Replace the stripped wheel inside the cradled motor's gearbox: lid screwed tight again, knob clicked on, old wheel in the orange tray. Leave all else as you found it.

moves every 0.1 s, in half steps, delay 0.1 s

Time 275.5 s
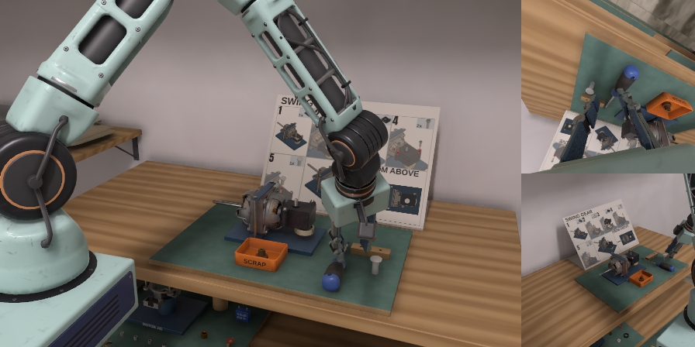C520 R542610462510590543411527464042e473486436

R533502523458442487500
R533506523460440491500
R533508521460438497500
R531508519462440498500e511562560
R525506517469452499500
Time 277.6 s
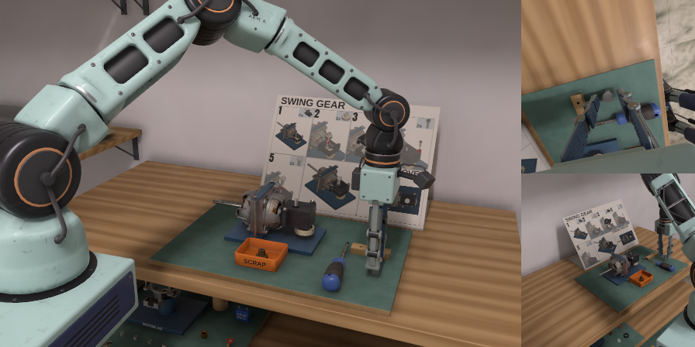C520 R553619469501600499462500407035e476506457

hold
hold
hold
hold
hold
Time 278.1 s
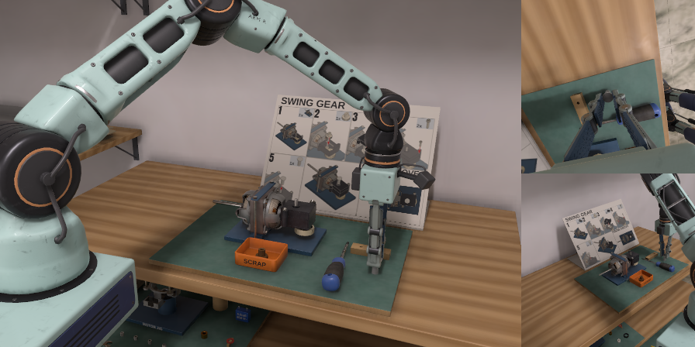C520 R553619469501600499462500407020e476506457

R496484505
R487458512
R469442529
R449442546
R435444560
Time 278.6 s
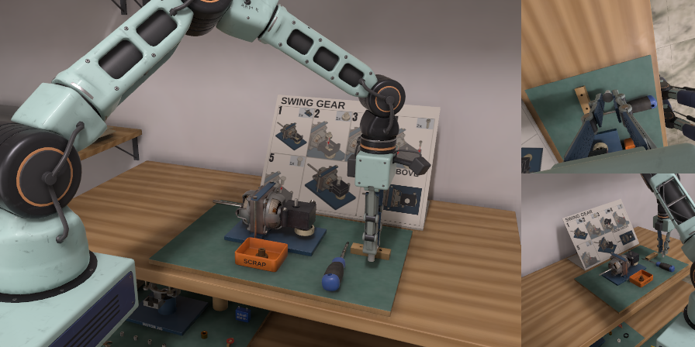C520 R548610473501600500462500407020e469499458

R429444563
R429444563
R430448561500500503500
R431450564
R429456566
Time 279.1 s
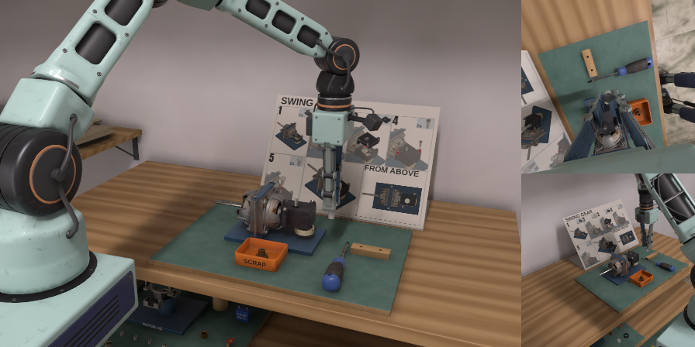C520 R529595490501600499463500407020e452490459

R436470558
R452496543e467500514
R475510526
R491510511
hold
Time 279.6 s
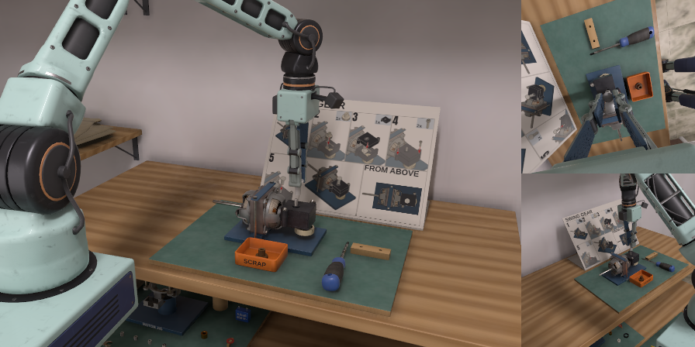C520 R516591502500600499463499407020e445490462

hold
R500500500
hold
R497502500
R496504499500500497500
R497508500
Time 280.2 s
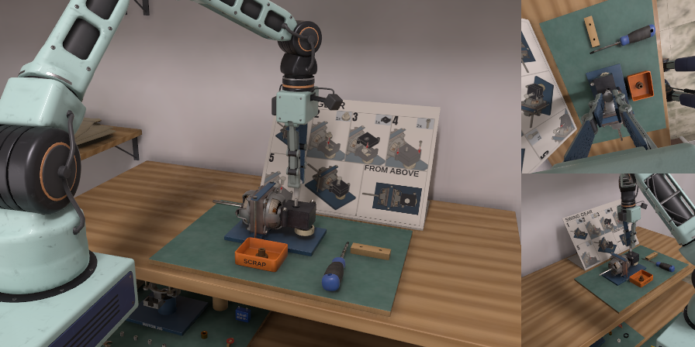C520 R516592502500600499463500407020e444489461

R498510499
R500512500
R500512500
R500512500
R500512500
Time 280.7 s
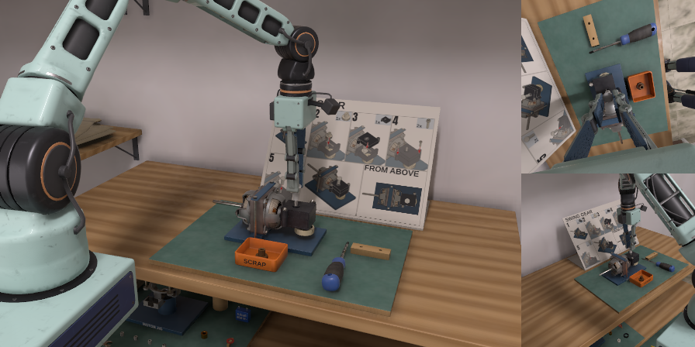C520 R516594501501600499463500407020e444490462

R500510500
R500510500
R500510500
R500512500
R502500501
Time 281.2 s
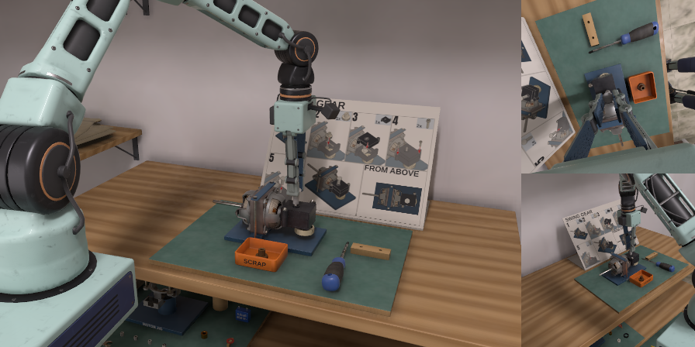C520 R516596501501600499463500407020e445491463

hold
R500502500
hold
hold
hold
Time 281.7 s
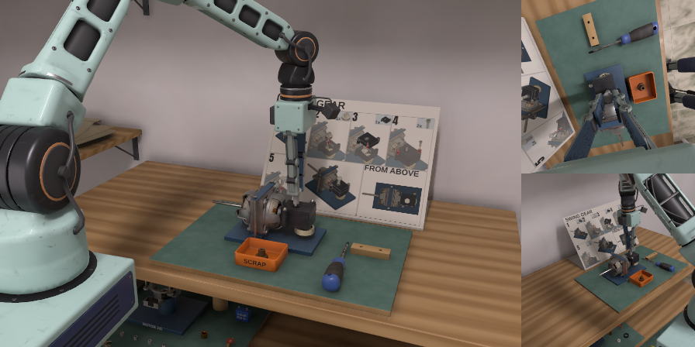C520 R516596502501600499463500407020e445491463

R500508500
R500514500
R500520500
R500526500
R500530500
R500532500
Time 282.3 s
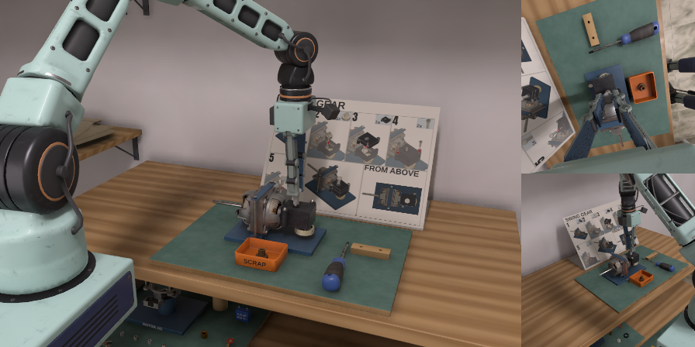C520 R516596501502600500463501407020e445491463

R500518500
R499504502
R500498500
R500494500
hold
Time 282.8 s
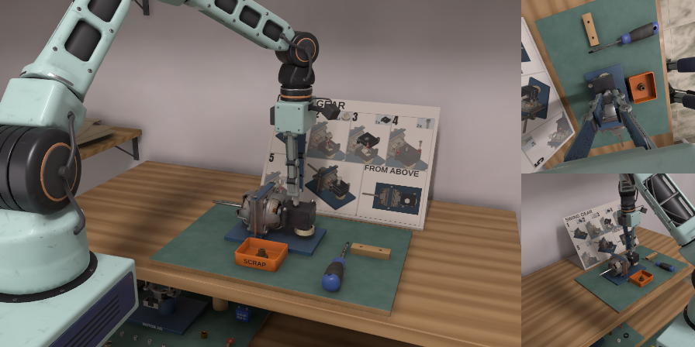C520 R516596502501600499462500407020e445491463

hold
R500500500
hold
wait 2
R500500500500500500540
hold
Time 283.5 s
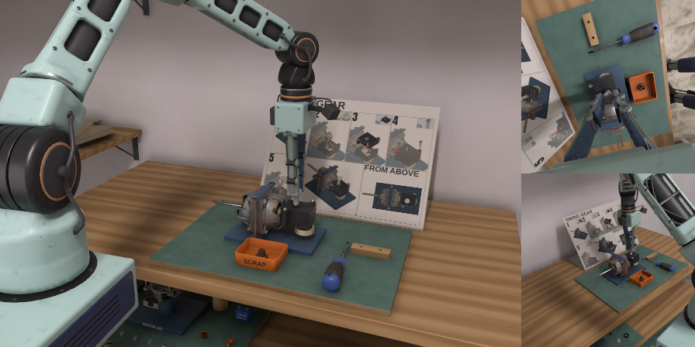C520 R516596502501600499463500407021e445491463

hold
hold
hold
hold
R498490499
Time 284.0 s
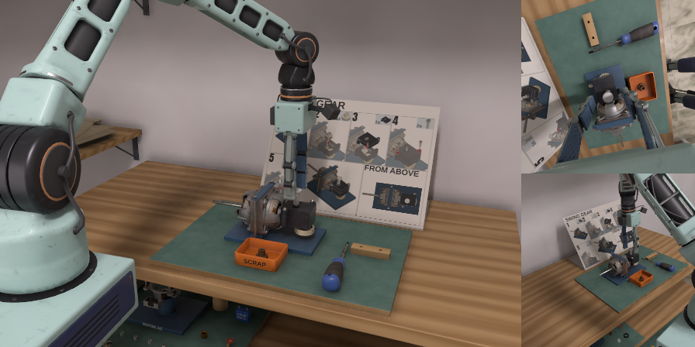C520 R516596502501600499463500407060e445491463

R498466499
R495442496
R488428489
R479428479
R468430464
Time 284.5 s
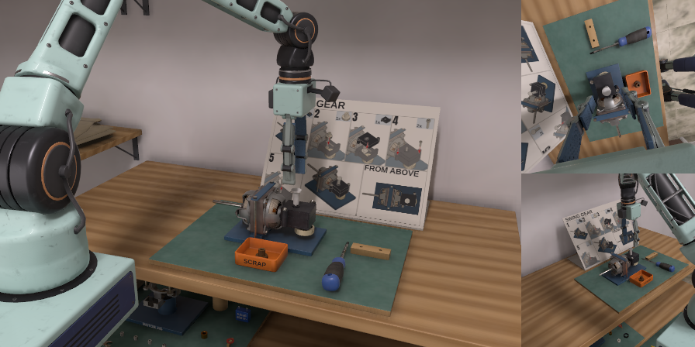C520 R514583500502600499463500407060e441483456

R463440460
R468454467
R477470477
R489486488499500502500
hold
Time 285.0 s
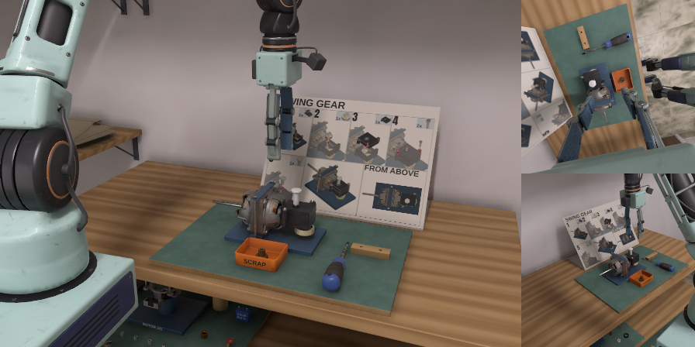C520 R506570491502600500463500407060e435475446

hold
R502502501
hold
hold
hold
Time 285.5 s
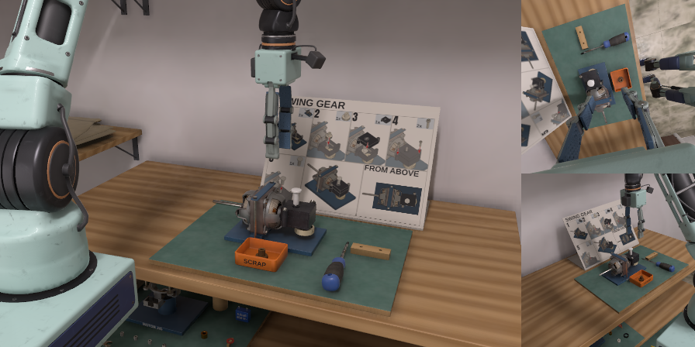C520 R506571491501600499463500407060e435475446

hold
hold
hold
hold
hold
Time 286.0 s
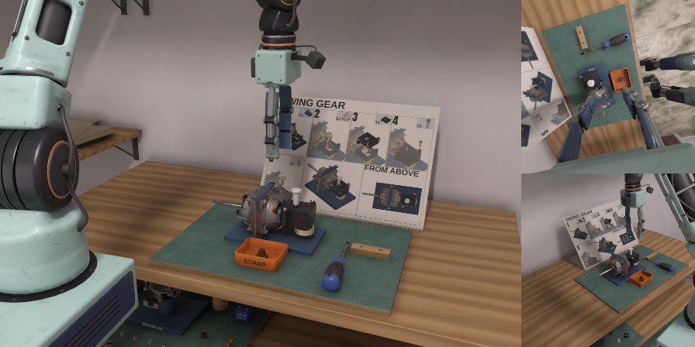C520 R506571491501600499463500407060e435475446

done
